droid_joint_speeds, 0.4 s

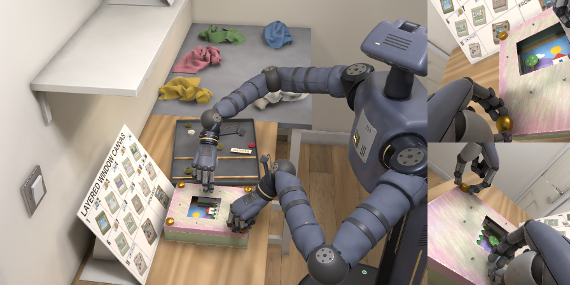R joints 70 42 -80 87 113 -44 -51, 567 -77 86, 7 26 -96, 21 94 27, 3, tips 15 39 124, 24 56 125, 6 56 126, -10 40 66, -21 39 60. L joints 65 37 -79 124 34 -98 88, 478 105 85, 0 0 -100, -99 -16 0, 21, tips 15 -28 124, 24 -64 126, 6 -64 125, -10 -41 66, -21 -39 59. Torso joints 659. Base. Camera 624 1170 1165, -5 -81 -59, -100 7 -2

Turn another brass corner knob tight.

[0.00, 0.00, 0.00, 0.00, 0.00, 0.00, 0.00, 0.76, 0.000, 0.000, 0.000, 0.000, 0.000, 0.000, 0.000, 0.000, 0.000, 0.000, 0.000, 0.000, 0.000, 0.000, 0.000, 0.06, 0.27, -0.05, 0.05, 0.15, 0.65, -0.68, 0.96, 0.002, -0.023, -0.007, -0.002, 0.009, -0.004, 0.000, 0.012, -0.004, 0.000, 0.000, -0.008, 0.003, 0.000, -0.009, 0.002, 0.000, 0.000, 0.000]
